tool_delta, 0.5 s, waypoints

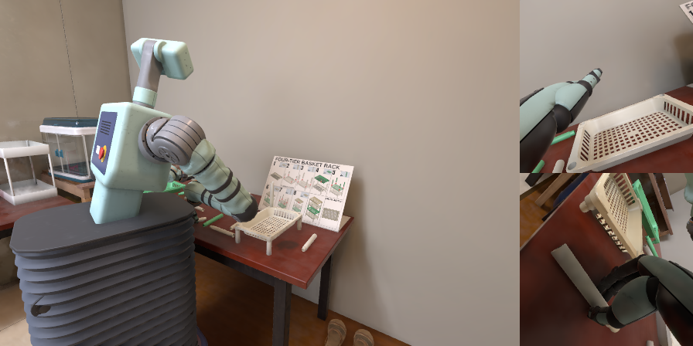R -286 484 1060, 20 97 16, -62 0 79, 16, tips 13 23 105, 20 52 106, 6 51 106. L -290 394 1313, 64 75 12, -36 44 -82, 24, tips 47 -87 62, 22 -118 84, 3 -129 86. Base. Camera 1109, 0 24 97, 100 -2 0

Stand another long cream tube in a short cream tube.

R496500484500500500484t502515496i499493499m499492497 L500500500t501500500i500498497m500500500 B500500500
